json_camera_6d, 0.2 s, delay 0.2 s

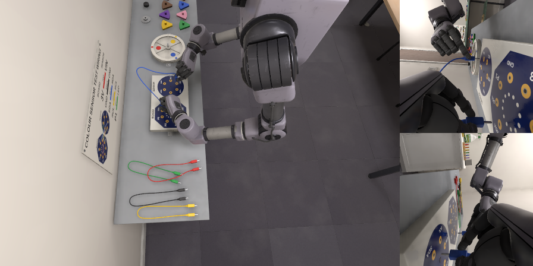R -108 -271 1115, -74 53 40, 24 78 -58, 0, tips 15 36 124, 21 58 126, 5 45 64, -12 43 57, -28 39 52. L -170 -125 1052, -77 -4 63, -16 98 -13, 0, tips 15 -37 124, 21 -58 126, 5 -44 64, -12 -43 56, -28 -40 52. Base. Camera 1812, 6 -38 -92
{"right": {"position": [-0.108, -0.271, 1.115], "rotation": [0.622, 0.333, 0.709, 0.242, 0.779, -0.578], "gripper": 0.000, "thumb": [0.015, 0.036, 0.124], "index": [0.021, 0.058, 0.126], "middle": [0.005, 0.045, 0.064], "ring": [-0.012, 0.043, 0.057], "little": [-0.028, 0.039, 0.052]}, "left": {"position": [-0.170, -0.125, 1.052], "rotation": [0.616, 0.203, 0.761, -0.157, 0.978, -0.135], "gripper": 0.000, "thumb": [0.015, -0.037, 0.124], "index": [0.021, -0.058, 0.126], "middle": [0.005, -0.044, 0.064], "ring": [-0.012, -0.043, 0.056], "little": [-0.028, -0.040, 0.052]}, "base": [0.000, 0.000, 0.000]}

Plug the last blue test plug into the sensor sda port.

{"right": {"position": [-0.109, -0.269, 1.122], "rotation": [0.622, 0.332, 0.709, 0.242, 0.779, -0.578], "gripper": 0.000, "thumb": [0.017, 0.044, 0.122], "index": [0.020, 0.050, 0.123], "middle": [0.005, 0.045, 0.064], "ring": [-0.012, 0.043, 0.057], "little": [-0.028, 0.039, 0.052]}, "left": {"position": [-0.170, -0.120, 1.056], "rotation": [0.616, 0.203, 0.761, -0.157, 0.978, -0.135], "gripper": 0.000, "thumb": [0.017, -0.045, 0.122], "index": [0.020, -0.050, 0.124], "middle": [0.005, -0.044, 0.064], "ring": [-0.012, -0.043, 0.056], "little": [-0.028, -0.040, 0.052]}, "base": [0.000, 0.000, 0.000]}
